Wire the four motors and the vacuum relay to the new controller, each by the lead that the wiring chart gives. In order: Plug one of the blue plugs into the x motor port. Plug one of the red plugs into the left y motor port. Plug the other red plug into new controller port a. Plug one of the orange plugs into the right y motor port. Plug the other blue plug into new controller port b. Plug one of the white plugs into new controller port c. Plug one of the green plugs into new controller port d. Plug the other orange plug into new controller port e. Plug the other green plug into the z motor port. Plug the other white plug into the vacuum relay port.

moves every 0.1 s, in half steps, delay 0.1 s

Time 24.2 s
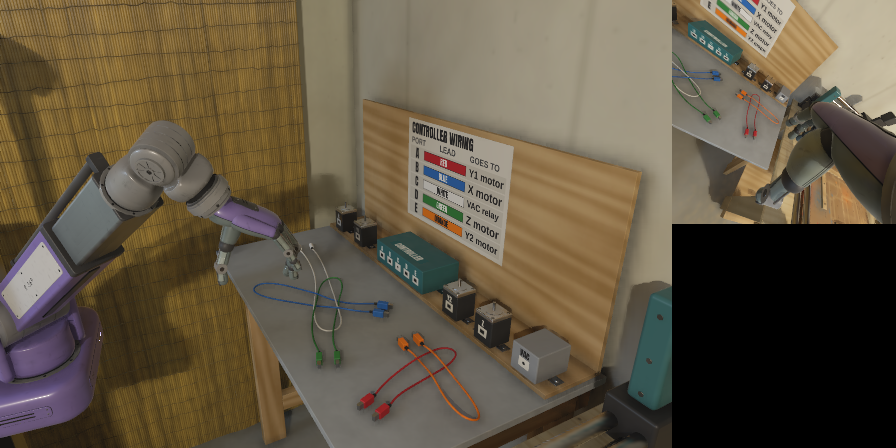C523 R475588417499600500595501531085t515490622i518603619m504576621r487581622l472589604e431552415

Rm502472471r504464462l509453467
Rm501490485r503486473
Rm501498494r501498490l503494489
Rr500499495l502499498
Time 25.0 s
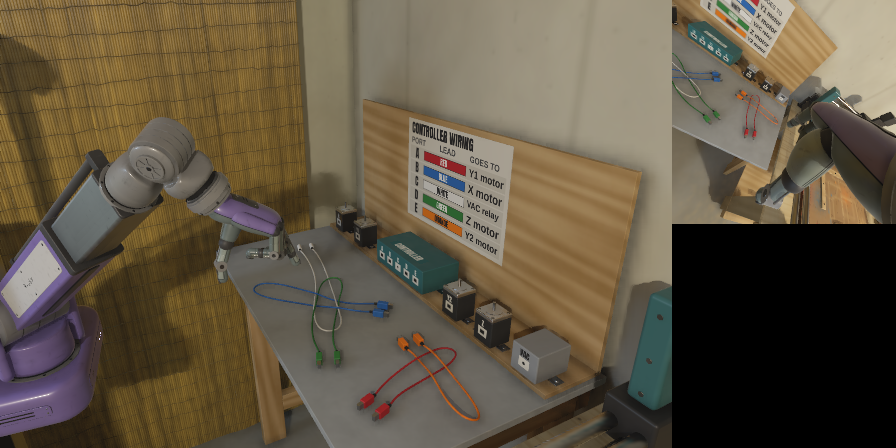C523 R475586417499600500595501531065t515490622i516603619m507537587r491532578l481532571e432551415

R498454501e500456500
R500446500e500448500
R500452500e502454499
R500456500e501456502
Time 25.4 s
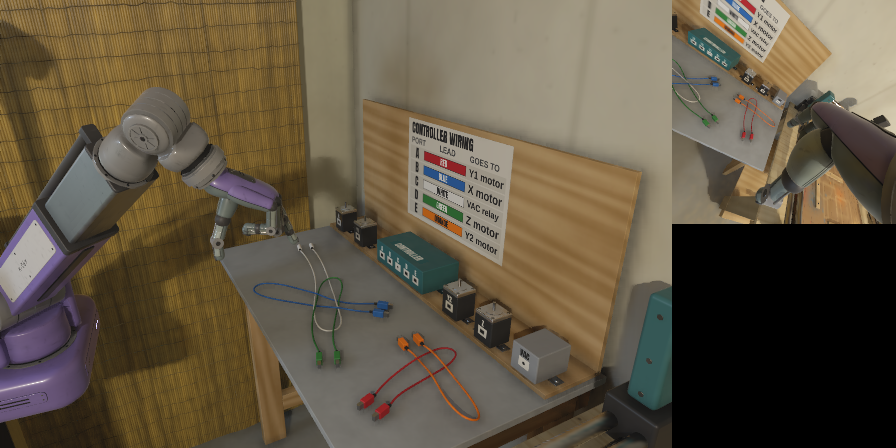C523 R475575417499600500595501531065t515490622i516603619m507537587r491532578l482532571e432540415

R498456501e500458500
R498456501e500458500
R498456501e500458500
R500456500e501456502
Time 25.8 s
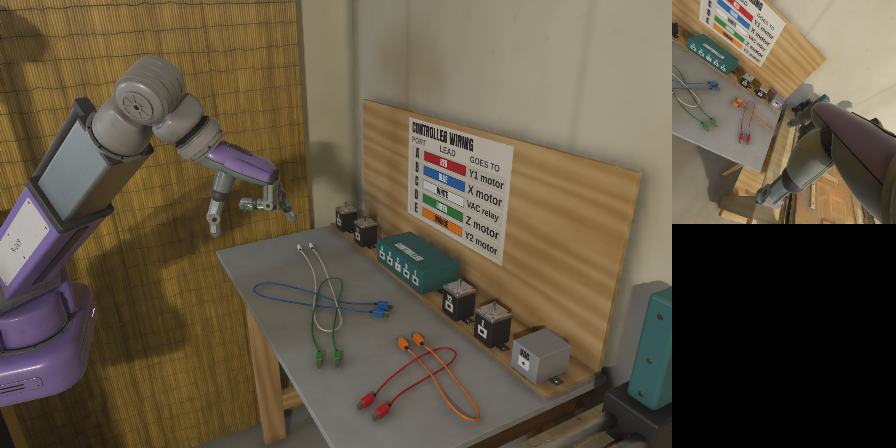C523 R475567417499600500595501531065t515490622i516603619m507537587r491532578l482532571e431533415

R500456500e500456500
R500454500e503456501
R498454501e500456500
R498458501e500460500
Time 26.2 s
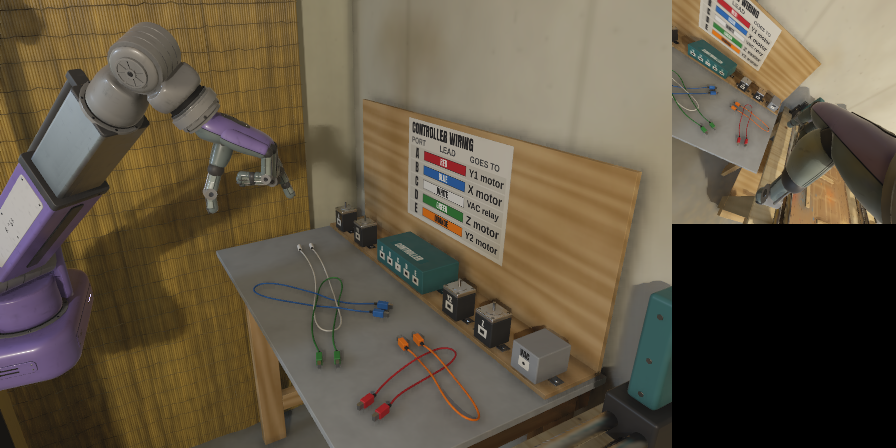C523 R475557417499600500595501531065t515490622i516603619m507537587r491532578l482532571e432523415

R500460500e500460500
R500458500e500458500
R498454501e500456500
R498458501e500460500
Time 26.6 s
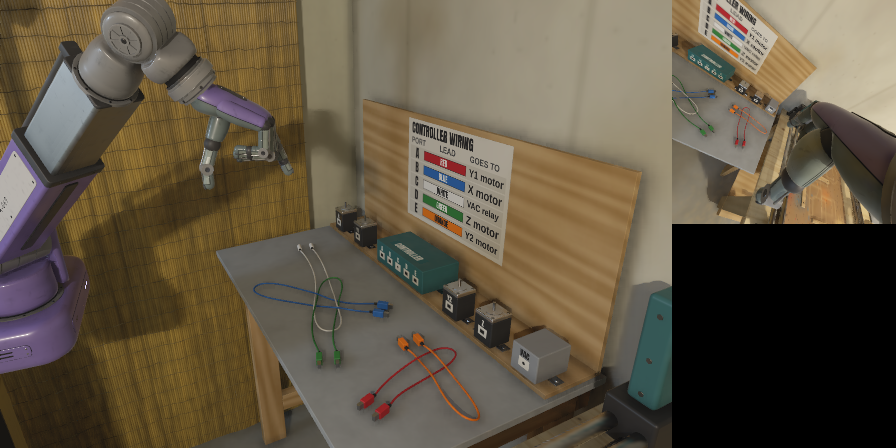C523 R475548417499600500595501531065t515490622i516603619m507537587r491532578l482532571e432514415

R500466500e500466500
R500480500e498478501
hold
hold
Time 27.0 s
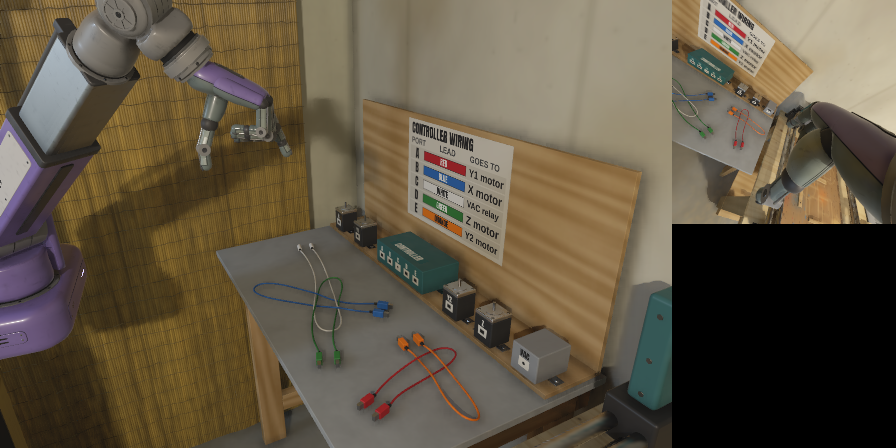C523 R475543417499600500595501531065t515490622i516603619m507537587r491532578l482532571e432507415

hold
hold
hold
B504499500
B515495500
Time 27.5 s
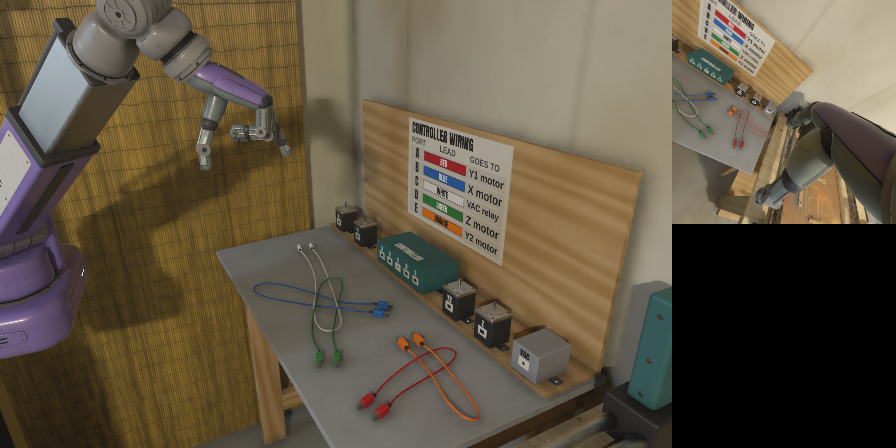C523 R475542417499600500595501531065t515490622i516603619m507537587r491532578l482532571e431507415

B528490500
B540486501
B547483501
B550482500
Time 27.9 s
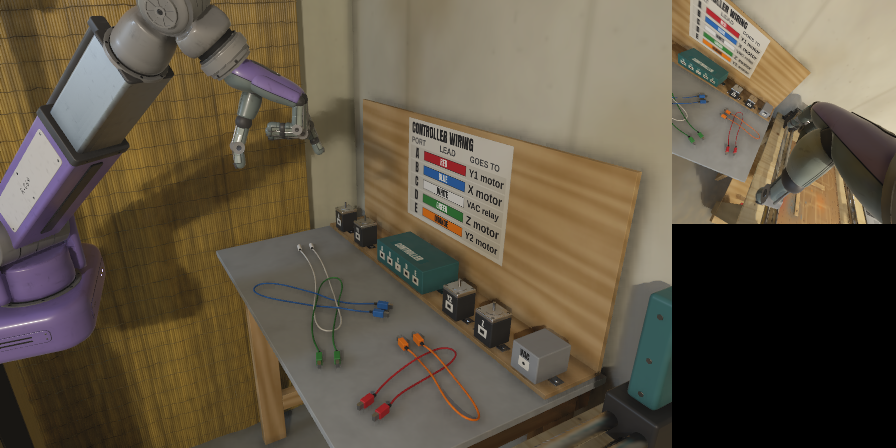C523 R490542418499600500595501531065t515490622i516603619m507537587r491532578l482532571e444507416

B550483500
B545484501
R499498503 B535488501
B522492500
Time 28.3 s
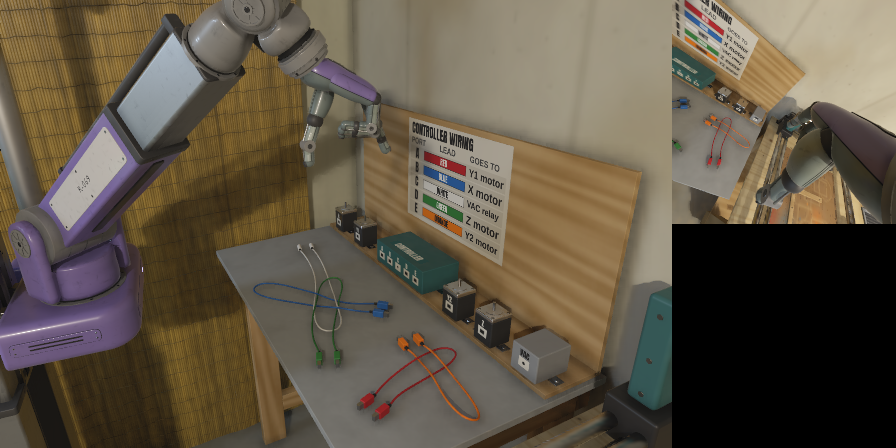C523 R512543417499600500595501532065t515490622i516603619m507537587r491532578l482532571e466507415

B509497500
hold
hold
hold
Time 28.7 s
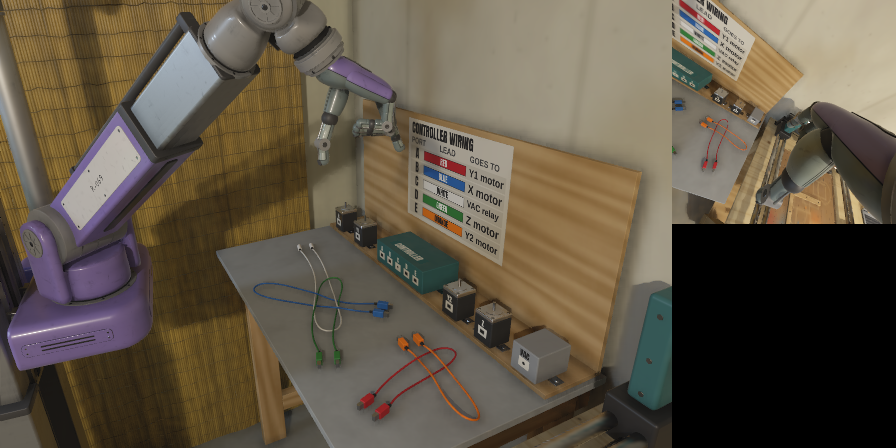C523 R515542417499600500595501532065t515490622i516603619m507537587r491532578l482532571e472507415

hold
hold
hold
R501522521506508506500t500502500i500498501
R507550544512518515500t500506500i499495501
